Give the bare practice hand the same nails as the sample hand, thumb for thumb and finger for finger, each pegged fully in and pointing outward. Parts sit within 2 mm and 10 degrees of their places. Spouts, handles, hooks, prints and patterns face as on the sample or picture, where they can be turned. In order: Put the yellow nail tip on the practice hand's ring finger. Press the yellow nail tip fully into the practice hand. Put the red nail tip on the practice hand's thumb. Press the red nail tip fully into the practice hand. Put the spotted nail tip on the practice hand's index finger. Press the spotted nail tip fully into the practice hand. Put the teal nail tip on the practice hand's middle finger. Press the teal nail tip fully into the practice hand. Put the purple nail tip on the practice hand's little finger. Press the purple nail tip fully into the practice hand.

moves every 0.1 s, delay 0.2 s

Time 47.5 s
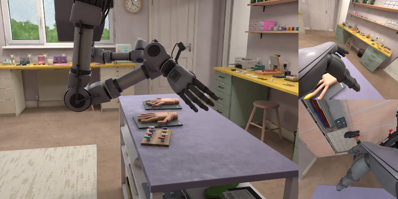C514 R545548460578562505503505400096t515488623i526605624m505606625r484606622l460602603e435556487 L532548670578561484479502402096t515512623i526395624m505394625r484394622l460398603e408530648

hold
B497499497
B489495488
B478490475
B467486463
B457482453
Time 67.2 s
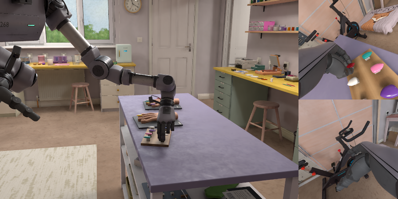C514 R425548386571562465453505412096t515488623i526605624m505606625r484606622l460602603e344556465 L513613532500600497515503599011t515467624i522439625m505441625r489460564l473462557e444539559

L500489500l500500498
L500488501r500500497l500500498
L500485506500498500500r500499497l500500498
L500484514500496501500
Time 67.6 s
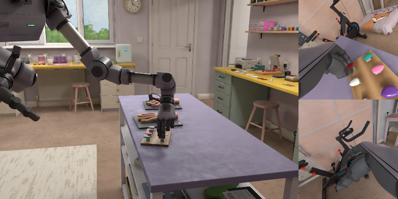C514 R425548386571562465453505412096t515488623i526605624m505606625r484606622l460602603e344556465 L513609532500600497515503599011t515466624i522439625m505441625r489460560l473462555e443540560

L501483527500495501500r500499497l500499498
L502483539499493500500
L502486548499492500500
L501491552500491500500r500499499l500499498
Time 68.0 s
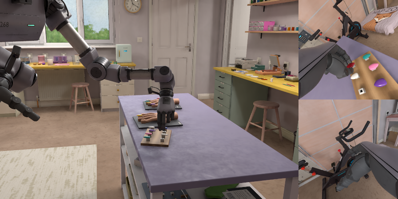C514 R425548386571562465453505412096t515488623i526605624m505606625r484606622l460602603e344556465 L513601543500600497508503600011t515466624i522439625m505441625r488459557l473462553e439541571

L502494555500491500500
L502497557500491500500
L502501557499491500500
L502504554499491500500
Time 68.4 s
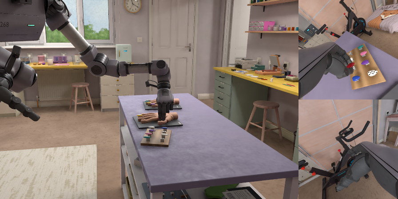C514 R425548386571562466453505412096t515488623i526605624m505606625r484606622l460602603e344556465 L513598566500600497495503600011t515466624i522439625m505441625r488458556l472461551e436537588

L501507547500492500500
L501507536501494499500
L501507522500496499500
L500506513500497500500
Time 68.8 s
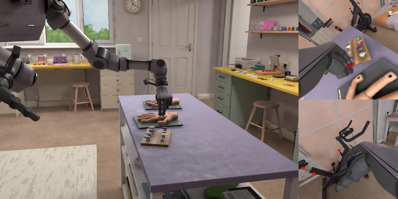C514 R425548386571562465453505412096t515488623i526605624m505606625r484606622l460602603e344556465 L513601587502600497483504598011t515467624i522439625m505441625r488458556l472461551e436532598

L501504505
hold
hold
hold
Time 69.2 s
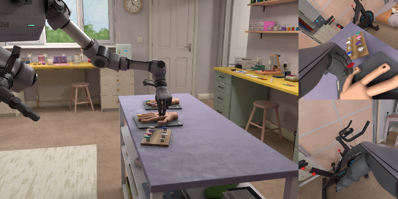C514 R425548386571562465453505412096t515488623i526605624m505606625r484606622l460602603e344556465 L513602589501600496481504598011t515467624i522439625m505441625r488458556l472461551e437531598

L497508501500504499500
L496515501500507499500
L497516500500505499500
L499512500
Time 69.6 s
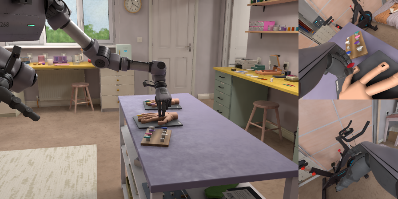C514 R425548386571562465453505412096t515488623i526605624m505606625r484606622l460602603e344556465 L512606589502600496486504599011t515467624i522439625m505441625r488458556l472461551e439531596

L499509500
L500506500
L500505500
L499504500
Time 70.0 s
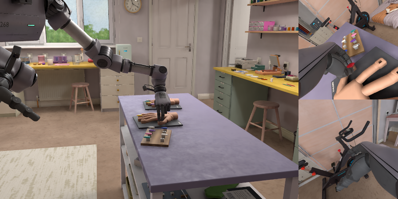C514 R425548386571562465453505412096t515488623i526605624m505606625r484606622l460602603e344556465 L512610589503600496487504599011t515466624i522439625m505441625r488458556l472461551e441531593

hold
Lt499493498r500499500l500499500
L499502500
hold
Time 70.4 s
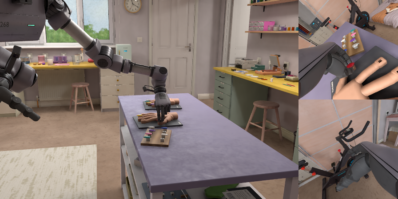C514 R425548386571562465453505412096t515488623i526605624m505606625r484606622l460602603e344556465 L512610589503600496487504599011t515466624i522439625m505441625r488457556l472460551e441531593

hold
L499501500t500494499i500502500m500503499
L500500500t500498500i500501500m500501500
L500498500t500501500i500499500m500499500
L500495500
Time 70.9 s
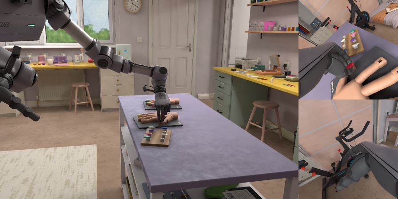C514 R425548386571562465453505412096t515488623i526605624m505606625r484606622l460602603e344556465 L512610589503600496487504599012t514467624i522439625m505440625r488457556l472460551e442531593

L500492500i500499500m500499500
L500490501t500501500i500498500
L500493501t500502500m500497500r500501502l500501502
L500497500m500496500r500501505l501502505
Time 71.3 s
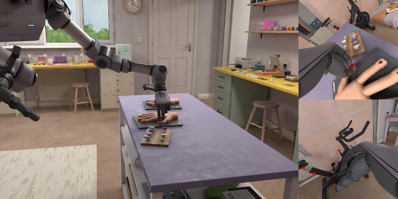C514 R425548386571562465453505412096t515488623i526605624m505606625r484606622l460602603e344556465 L512607589503600496487504599014t514468624i522438625m505439625r488457556l472460551e439531595

Lm500497500r500501505l501503506
Lt501501500i500499501r500501505l500502505
Lt501499500m500502500r500502506l500501504
L500499500502495502500t500496500i500503500m500505500
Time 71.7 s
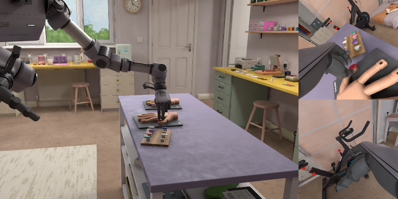C514 R425548386571562465453505412096t515488623i526605624m505606625r484606622l460602603e344556465 L512607589503600496487504599019t515470624i522436625m505436625r488458561l473463557e439531595

L500497500504491504500t500496500i499505500m500505500
L500498501503493504500t500496500i499506500m500505500
L501500500t500496500i500505500m500505500
Li499506500m500505500
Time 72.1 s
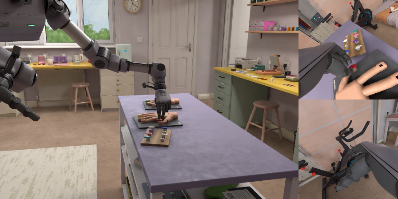C514 R425548386571562465453505412096t515488623i526605624m505606625r484606622l460602603e344556465 L512606589499600500479500598010t515466624i522440626m505441625r489460566l473463559e437532596

L500502500500500501500t500497500i499506500m500506500
L500503500t500496500i499506500m500505500
L500504500
L499506500t500496500
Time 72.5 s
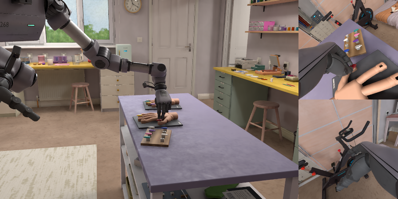C514 R425548386571562465453505412096t515488623i526605624m505606625r484606622l460602603e344556465 L512607589497600500478499598000t515462624i521447626m505448626r489460566l473463559e438532595

L498508501t500496500
L496512501t501495498i500504498m500502499
L494515502500500501500t502483493i499510496m500508496r500500498l500499498
L494514502500500502500t501489496i499507497m500504498r500500497l500500497
